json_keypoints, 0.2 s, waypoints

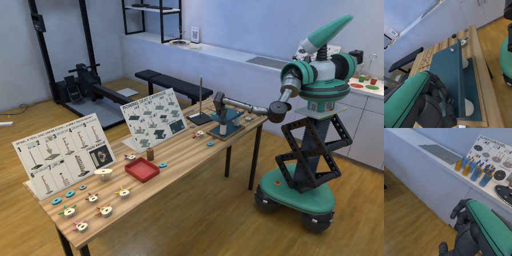R 547 -362 169, 27 22 -94, 64 -77 1, 34, tips 16 13 110, 15 80 110, 6 44 74, -10 40 66, -21 39 60. L 235 585 124, 0 0 -100, -69 73 0, 8, tips 17 -30 106, 18 -64 108, 6 -43 74, -10 -40 66, -21 -39 59. Base. Camera -1009 1512 940, 76 -43 -49, -49 -87 1
{"right": {"points": [514.3, -388.4, 281.9, 529.5, -341.7, 169.2, 563.9, -383.2, 169.5], "thumb": [15.5, 12.9, 109.7], "index": [15.2, 80.0, 110.3], "middle": [6.1, 43.8, 74.4], "ring": [-10.0, 40.0, 65.9], "little": [-21.0, 39.3, 59.6]}, "left": {"points": [235.5, 585.3, 243.6, 225.9, 595.1, 123.6, 245.1, 574.8, 123.6], "thumb": [17.3, -30.3, 106.4], "index": [17.6, -63.6, 107.9], "middle": [6.4, -43.0, 73.6], "ring": [-9.9, -40.0, 65.6], "little": [-21.4, -39.2, 59.2]}, "base": [0.0, 0.0, 0.000]}

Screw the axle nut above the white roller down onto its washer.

{"right": {"points": [514.2, -388.7, 281.8, 529.3, -341.9, 169.1, 563.7, -383.5, 169.4], "thumb": [15.6, 13.0, 109.7], "index": [15.2, 79.9, 110.2], "middle": [6.3, 43.7, 74.8], "ring": [-10.0, 40.1, 65.2], "little": [-21.5, 39.3, 58.9]}, "left": {"points": [235.6, 585.1, 242.8, 227.6, 591.4, 122.7, 243.8, 578.1, 122.8], "thumb": [17.3, -35.4, 106.3], "index": [18.1, -58.5, 107.9], "middle": [6.4, -43.1, 73.2], "ring": [-10.4, -40.1, 65.4], "little": [-21.1, -39.2, 58.8]}, "base": [-0.1, 0.0, 0.000]}
